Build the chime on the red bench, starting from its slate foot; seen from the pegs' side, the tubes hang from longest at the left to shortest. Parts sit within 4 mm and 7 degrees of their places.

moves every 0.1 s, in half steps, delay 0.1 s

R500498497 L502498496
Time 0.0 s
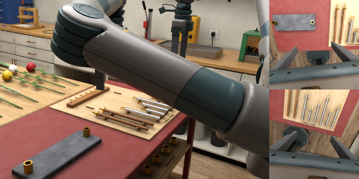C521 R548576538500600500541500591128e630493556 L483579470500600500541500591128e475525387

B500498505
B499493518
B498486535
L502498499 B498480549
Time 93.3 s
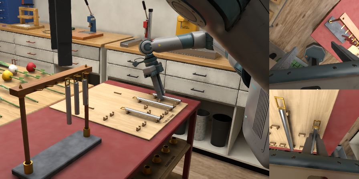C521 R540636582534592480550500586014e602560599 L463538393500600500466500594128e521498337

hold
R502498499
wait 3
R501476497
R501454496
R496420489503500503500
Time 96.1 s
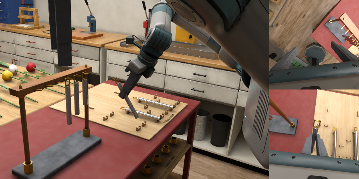C521 R489600496454584529552499585014e534520556 L462538393500600500466500594128e521498337

R428466377519498536500e405468332
R426466378519498536500e419472327
R427464380519500536500
R425464380519500536500
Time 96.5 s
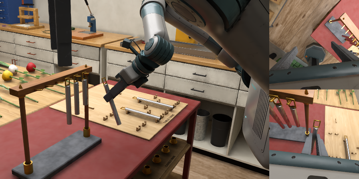C521 R478596478441572537552499585014e523515535 L462538393500600500466500594128e521498337

R424464383521500535500e457492328
R422464384521500535500e478478321
R421464388521498535500e491482327
R424466400517498530500e495494355
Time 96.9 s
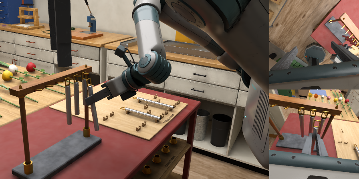C521 R463590456428552546553499585014e515511499 L462538393500600500466500594128e521498337

R428474418513498523500
R438482441507498514500
R451492464
R470496483
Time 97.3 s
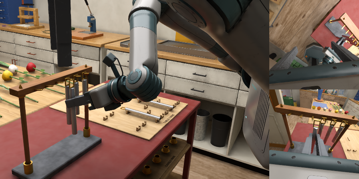C521 R453587444423541548552499585014e514513483 L462538393500600501466500594128e521498337

hold
hold
hold
hold
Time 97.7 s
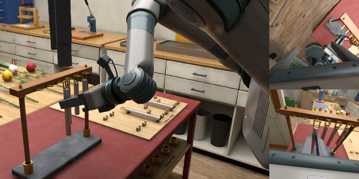C521 R451586443422541547552500585014e514514483 L463538393500600501466500594128e521498337

hold
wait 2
R504498505
R505498507
hold
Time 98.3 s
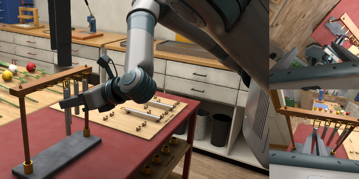C521 R451586444422541547552500585014e514514483 L462538393500600501466500594128e521498337

hold
hold
R493498509
R482500515
R471500521499500503500
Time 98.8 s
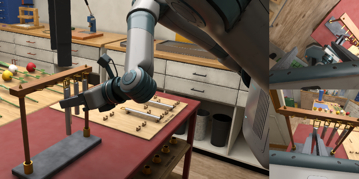C521 R450586444422541547552500585014e514513483 L462538393500600501466500594128e521498337

R468502522
R473504520
R482510515
hold
